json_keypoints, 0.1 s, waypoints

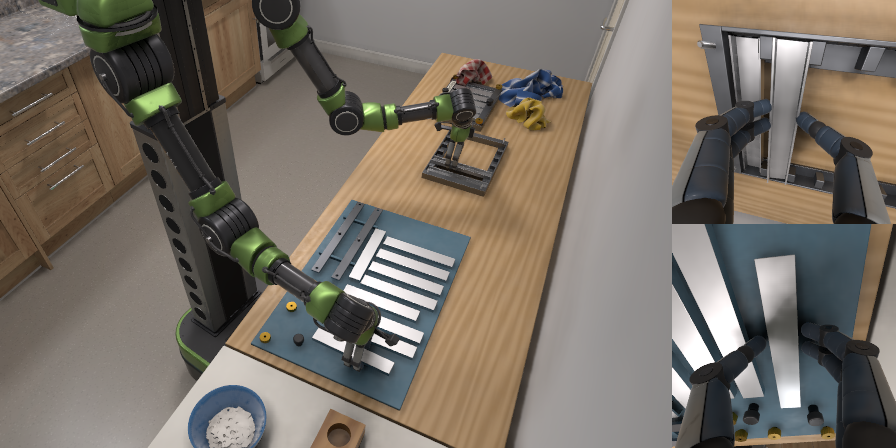R 636 -204 885, 0 0 -100, 12 -99 0, 39, tips 0 -29 145, 12 27 147, -12 27 147. L 495 572 894, 4 -16 -99, -14 98 -16, 26, tips 0 22 145, 12 -21 146, -12 -21 146. Base. Camera 956 -752 1904, -42 59 -69, 82 58 0
{"right": {"points": [636.5, -203.6, 1004.9, 632.7, -174.4, 884.9, 639.9, -232.7, 884.9], "thumb": [0.0, -28.7, 145.5], "index": [11.5, 27.1, 146.6], "middle": [-11.5, 27.3, 146.7]}, "left": {"points": [490.6, 590.7, 1012.2, 491.8, 594.7, 890.1, 498.1, 549.3, 897.5], "thumb": [0.0, 22.1, 144.8], "index": [11.5, -21.3, 146.5], "middle": [-11.5, -21.5, 146.3]}, "base": [0.0, 0.0, 0.000]}

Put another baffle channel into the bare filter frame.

{"right": {"points": [636.4, -203.6, 1004.3, 632.4, -174.3, 884.4, 639.8, -232.6, 884.3], "thumb": [0.0, -28.6, 145.4], "index": [11.5, 28.0, 146.7], "middle": [-11.5, 26.0, 146.6]}, "left": {"points": [490.7, 586.3, 1004.3, 492.4, 587.7, 883.2, 496.9, 555.5, 887.3], "thumb": [0.0, 6.5, 139.1], "index": [11.5, -7.8, 141.9], "middle": [-11.5, -7.7, 141.5]}, "base": [-0.1, -0.8, -0.001]}
